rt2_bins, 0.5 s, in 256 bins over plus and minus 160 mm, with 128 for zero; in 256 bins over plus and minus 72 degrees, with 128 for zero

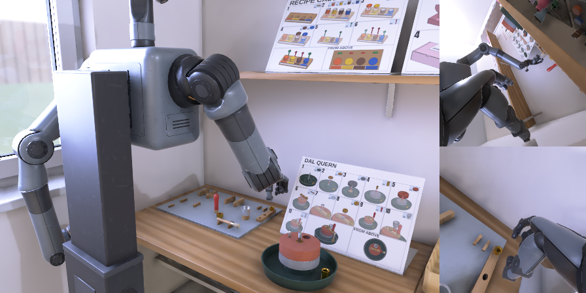R 626 -60 81, 2 1 -100, 100 5 2, 24, tips 17 18 107, 26 74 109, 6 44 75, -13 40 67. L 91 266 114, 88 34 32, -28 93 -22, 96, tips 17 13 122, 29 -106 123, 6 -107 125, -18 -107 121. Base. Camera -547 -792 614, 73 64 -23, 66 -75 0

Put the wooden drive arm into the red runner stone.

0 136 133 120 127 129 130 190 128 128 128 128 128 128 128 128 128 128 128 128 128 128 128 128 128 128 0 128 128 128 128 128 128 128 128 128 128 128 128 128 128 128
